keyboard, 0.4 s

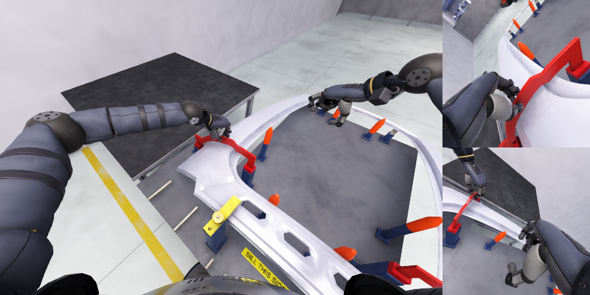R 320 336 405, -5 100 7, -58 -9 81, 34, tips 15 13 109, 15 81 110, 7 43 74, -10 40 66, -21 39 60. L 2 504 475, 3 100 9, -80 8 -60, 4, tips 15 -41 124, 24 -62 125, 7 -58 125, -10 -43 56, -22 -42 51. Base. Head 0 50. Camera 759, 0 77 64, 100 0 0

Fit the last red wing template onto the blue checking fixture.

L> f8 x4 thumb -1 -2 -1
